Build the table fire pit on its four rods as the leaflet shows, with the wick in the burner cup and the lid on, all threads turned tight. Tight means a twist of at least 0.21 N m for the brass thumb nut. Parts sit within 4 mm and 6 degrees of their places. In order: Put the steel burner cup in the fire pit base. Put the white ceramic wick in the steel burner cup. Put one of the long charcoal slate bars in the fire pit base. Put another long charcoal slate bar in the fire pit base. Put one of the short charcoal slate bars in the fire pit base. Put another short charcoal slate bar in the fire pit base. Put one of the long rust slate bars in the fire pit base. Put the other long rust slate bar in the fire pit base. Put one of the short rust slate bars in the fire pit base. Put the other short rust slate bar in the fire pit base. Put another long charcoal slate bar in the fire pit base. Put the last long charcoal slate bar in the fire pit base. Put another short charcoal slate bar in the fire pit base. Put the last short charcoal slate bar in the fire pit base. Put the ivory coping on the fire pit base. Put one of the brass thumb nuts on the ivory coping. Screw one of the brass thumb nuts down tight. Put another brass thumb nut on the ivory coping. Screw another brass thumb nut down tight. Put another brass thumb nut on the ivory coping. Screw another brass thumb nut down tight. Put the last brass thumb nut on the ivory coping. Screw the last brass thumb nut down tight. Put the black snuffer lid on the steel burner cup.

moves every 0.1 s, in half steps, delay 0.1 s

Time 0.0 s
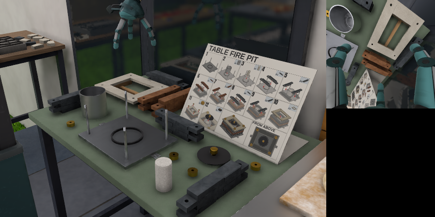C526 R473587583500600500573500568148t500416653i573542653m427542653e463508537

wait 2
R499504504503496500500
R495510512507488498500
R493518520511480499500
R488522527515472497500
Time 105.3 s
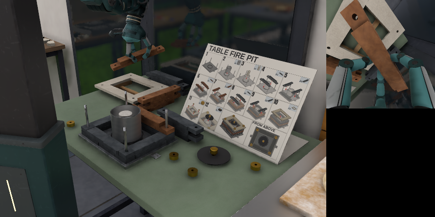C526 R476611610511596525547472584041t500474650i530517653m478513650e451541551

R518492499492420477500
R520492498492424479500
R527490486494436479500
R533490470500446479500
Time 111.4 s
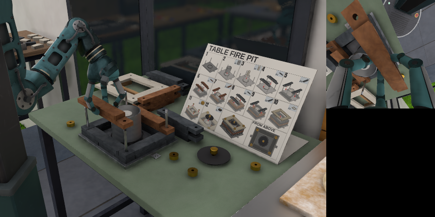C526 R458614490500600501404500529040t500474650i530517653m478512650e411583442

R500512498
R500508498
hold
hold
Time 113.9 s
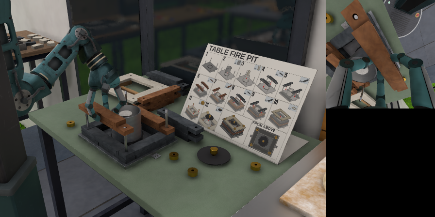C526 R458619490500600500404500529040t500475650i530518653m479512650e410583440

hold
R500518498
R498540498
R498554498
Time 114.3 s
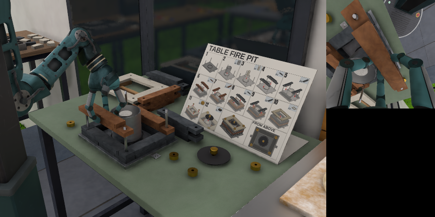C526 R458621490500600500404500529040t500475650i530518653m479512650e410583440

R498554498
R500544498
R500532498
R498522498
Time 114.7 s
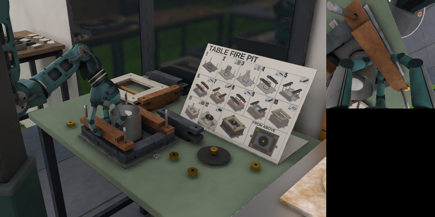C526 R458633489500600500404500529040t500475650i530518653m479512650e408583437

R498518498t500504498i485492494m507496497
R497508496t500501499i495497498m502499499
Rt500499500i501500500m499500500
R497498496t500499500i501501500m499501500
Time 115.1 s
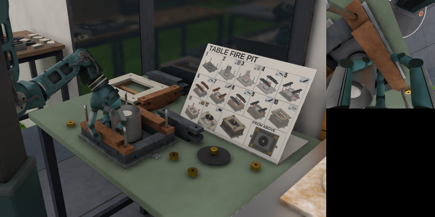C526 R458636489500600501404500529042t500474650i531518653m478513650e408583437

R497496496t500498500i501501500m499501500
Rt500497500i502501500m498501500
Rt500493501i504502500m493504501
R498500498t500489501m490506501
Rt500488502i501501500m489507502
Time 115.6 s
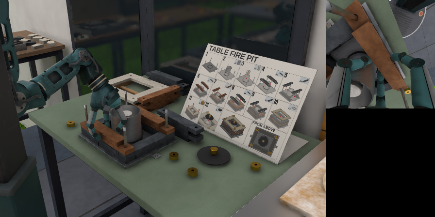C526 R458636489500600501404500529049t500470650i534520653m475515651e408583437

Rt500493501i499499499m493504501
R500482500t500498501m498501501
R500456500t500501500
R500426500
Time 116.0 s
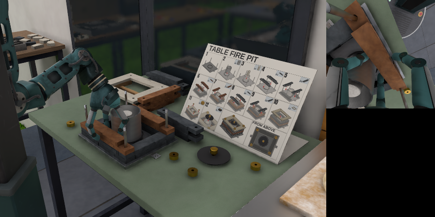C526 R458635489500600500404500529064t500460652i534520652m465520652e408583437

R500404502t500498500i502501500m498501500
R500404502t500495500i505503500m496503500
R500420502
R500452500
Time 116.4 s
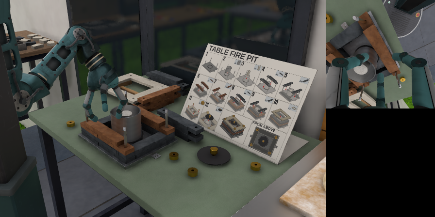C526 R458617489501600501404500529066t500458652i536521652m464521653e410583440

hold
hold
hold
hold
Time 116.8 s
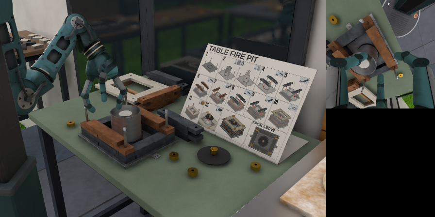C526 R458611489500600500404500529072t500456652i539522652m462522653e411583443

B506500497
B518500492
B534500484
B547499478
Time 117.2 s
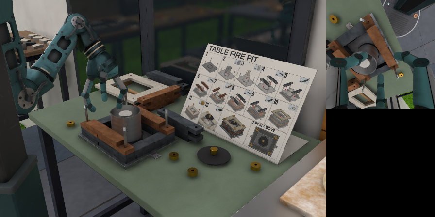C526 R458611490500600501405500530072t500456652i539522652m462522653e412583446

B557498473
R504502509 B561498472
B560498474
B553499477
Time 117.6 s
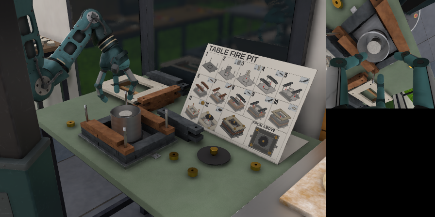C526 R465611507500600500407500536072t500456652i539522652m462522653e417583467

B543499481
B530499487
R496498495 B515500493
hold
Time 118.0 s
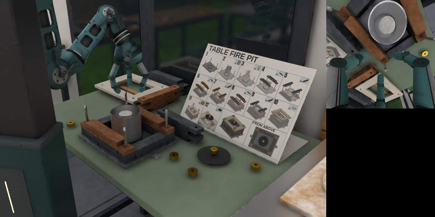C526 R474611525500600500409500542072t500456652i539522652m462522653e422583485

hold
hold
hold
hold
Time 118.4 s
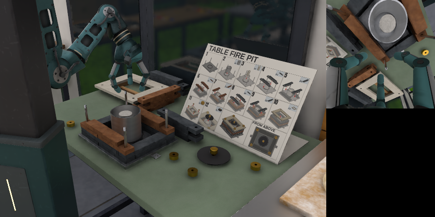C526 R474611525500600500409500542072t500456652i539522652m462522653e422583486

R515502525500506500500
R532500545500512500500
R547498568500518500500
R553500582500522500500
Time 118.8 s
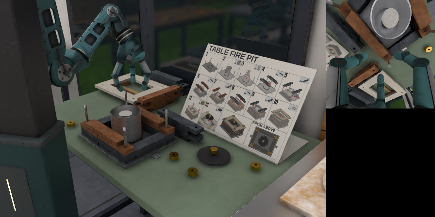C526 R477611530500600501411500546072t500456652i539522652m462522653e425583490

R556502594500524500500
R553504597501524502500
R547508599500524500500
R541516598500524500500
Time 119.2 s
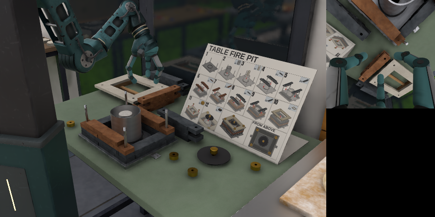C526 R488612548500600500420500560072t500456652i539522652m462522653e438577508

R536530594500522500500
R531544585500520500500
R519554559502514499500
R509552533502508499500
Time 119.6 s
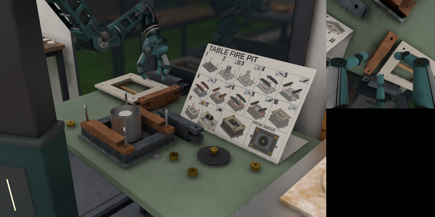C526 R496617567499600499430500572072t500456652i539522652m462522653e448567526

R503534510
R500512500
R499502498
hold
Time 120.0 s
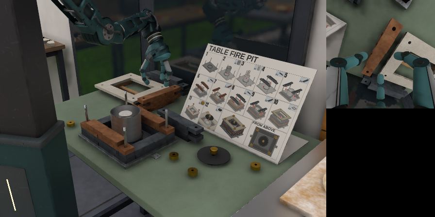C526 R498624572499600500433500574072t500456652i539522652m462522653e450564530

hold
R498526499
R495552497
R495560497
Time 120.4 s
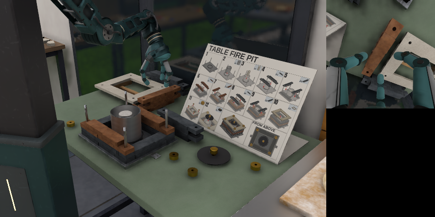C526 R498625572500600500433500574072t500456652i539522652m462522653e450564529

R499550498t500502500i498499500m503499500
R501540498t500508500i493496500m507496500
R503532497t500512500i490494500m511494500
R503518497t500512500i490494500m511494500
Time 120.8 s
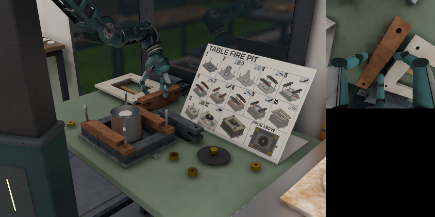C526 R497637571499600500433500574067t500458652i537521652m464521653e451563531

Rt500511500i490494500m510494500
R501500498t500500499i499499500m502499499
Rt500504498i494497498m507496497
Rt500510496i488493495m513492494
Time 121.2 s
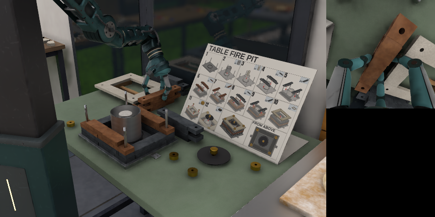C526 R497639571500600500433500574049t500467653i529517653m472516653e451562531

Rt500513496i486492494m514491494
Rt500516495i487492494m514492494
Ri489493496m512492496
Rt500515496i490493497m511492496
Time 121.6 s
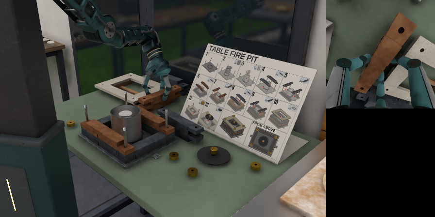C526 R497640571500600500433500574043t500467652i524514651m476514651e451562531

Ri491493497m511492496
Rt500515495i491493496m510492495
Ri491492496m510491495
R500496500i491492496m510491496
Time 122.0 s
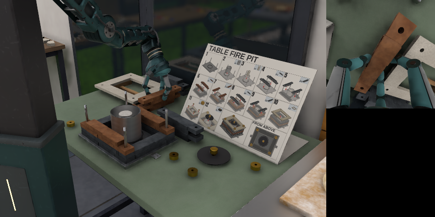C526 R497639571500600500433500574043t500467652i524514651m476514651e451562531

R500478500i492492496m509491496
R501454498i492491496m509491496
R503428480i492491496m508490496
R499414454i493491496m508490496
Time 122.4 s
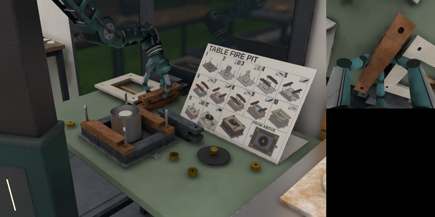C526 R498636570499600500433499574042t500466652i524514651m476514651e450564529

R495420426i493490496m508490496
R494436408t500516495i493490496m508489496
R491452398499500498500i493490496m508489496
R488462395501498498500i494490496m507489495
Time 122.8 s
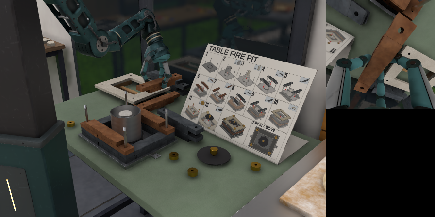C526 R497621557499600500433499574042t500466652i524514651m476514652e446572518

R481470393501498496500i494490496m507489495
R477476392i494490497m506489496
R474480391i495490496m506489496
R473484391i495490496m505489496
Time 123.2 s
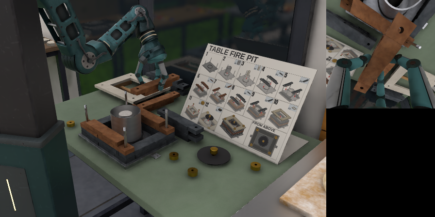C526 R493614535501600501432500574042t500466653i524514651m477513651e438579502

R473488393498500501500i496489497m505489497
R473490393497500503500t500516494i496490497m505488496
R477492392i496489497m505488496
R481496393498498501500i497489497m505488496
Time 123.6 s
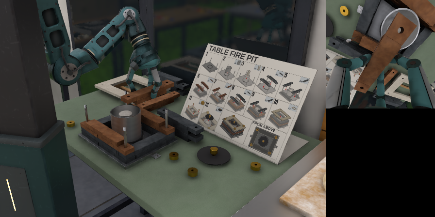C526 R488612515501600501432500574042t500466653i524514651m476514651e428582489

R489498399i497489497m505488496
R495500410i497489497m505488496
R498510436i497489497m505489496
R499520461498500501500i497489497m505489496
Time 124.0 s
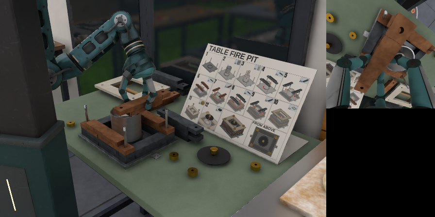C526 R485612492500600501432499573042t500466652i524514651m477514651e417583483

R501514483i497489497m505489497
R501504496t500517494i497489497m505489497
Ri497489497m505489497
Ri497489497m505488496
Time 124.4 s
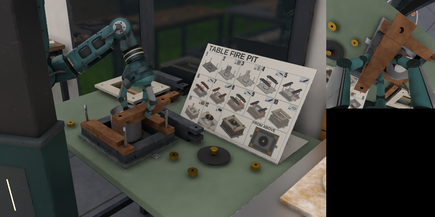C526 R485615486499600500432499573042t500466652i524514651m476514651e415583482

Ri497489497m505488496
R507500494i497489497m505488496
R512502490499500498500i497489498m505488497
R514504490i497489498m505489497
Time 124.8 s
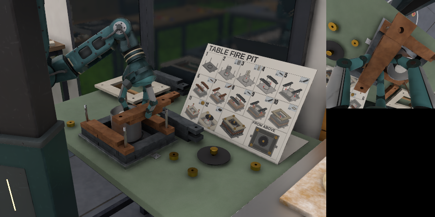C526 R486616486500600500432500573042t500466652i524514651m476514651e415583482

R510506493i497489497m505489497
R507506496i497489497m505488497
R503504497i497489497m505488497
R502508499i497489497m505488496
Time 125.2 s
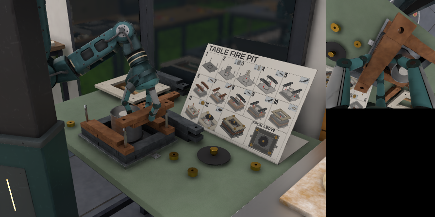C526 R488617484500600500432500573042t500466652i524514651m476514652e415583483

R500512500i497489497m505488496
R498514501i497489497m505488496
R498512501i497489498m505489497
R500506500i497489498m505489497
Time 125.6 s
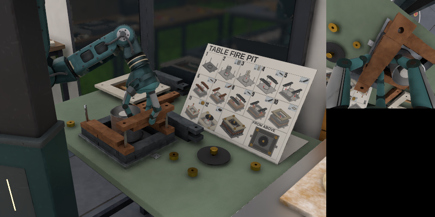C526 R488620484500600500432500573042t500466652i524514651m476514651e415583483

Ri497489497m505489496
Ri497489497m505489497
Ri497489497m505489497
R500498500i497489497m505489497
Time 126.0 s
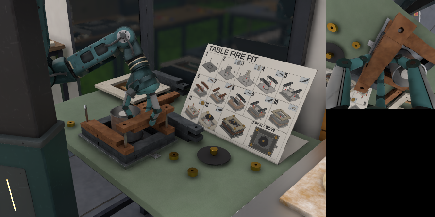C526 R488621484500600500432500573042t500466652i524514651m476514652e414583483

R498502501i497489497m505488496
R498506499i497489497m505488496
R498508499i497489497m505488496
R500508500i497489497m505489497
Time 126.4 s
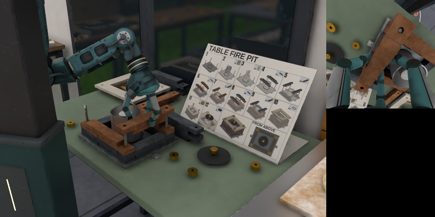C526 R488622484500600500432500573042t500466652i524514651m476514651e414583482

R500504500i497489497m505489497
Ri497489497m505489497
Ri497489497m505488496
Ri497489497m505488496
R498502501i497489497m505488496
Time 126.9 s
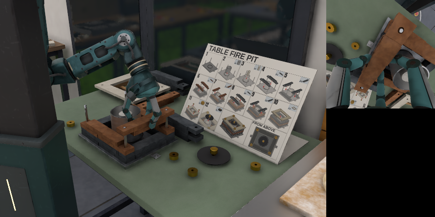C526 R488623484500600500432500573042t500466652i524514651m476514652e414583482

R500522500i497489497m505489496
R501544498i497489497m505489497
R501550498i497489497m505489497
R501544498i497489497m505489497
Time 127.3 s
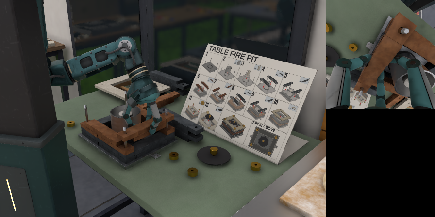C526 R488628484500600500432500573042t500467652i524514651m476514651e413583482

R501532498i497489497m505488496
R501524498t500513496i496494498m505493498
Rt500504499i499497499m501497499
Rt500499500i501500500m499500500
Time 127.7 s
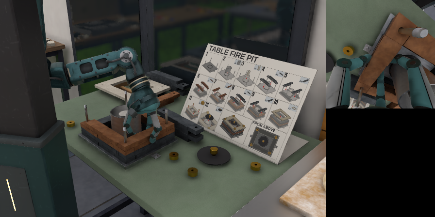C526 R488637484500600500432500573043t500467652i524514651m476514652e412582482

Rt500499500i501501500m499501500
R501498498t500498500i502501500m498501500
Rt500498500i502501500m498501500
Rt500495500i507504500m493504500
Ri509505501m491505501
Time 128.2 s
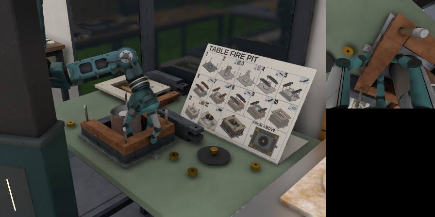C526 R488636484500600500432500573048t500464653i526515651m474515652e411582482

Rt500498500i509505501m490506500
R500496500i504503501m495503500
R500478500t500501500i501500500m499500500
R499454502500498500500
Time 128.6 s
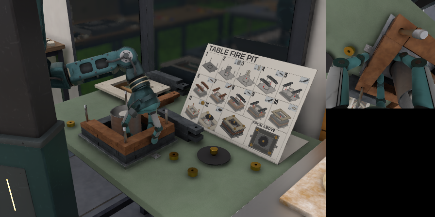C526 R488636484500600500432500573064t500460653i535520652m464521652e412582482

R500428513500492500500
R500412527501486502500t500498500i501501500m499501500
R501416554501472502500
R500434579501458502500
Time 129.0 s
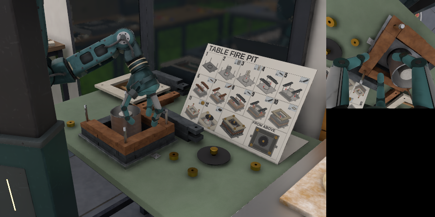C526 R488623486501600500428500569063t500460653i535520652m465520652e414583482

R506456598502450501500
R512474605503448503500
R519486609503452503500
R526494609504456501500
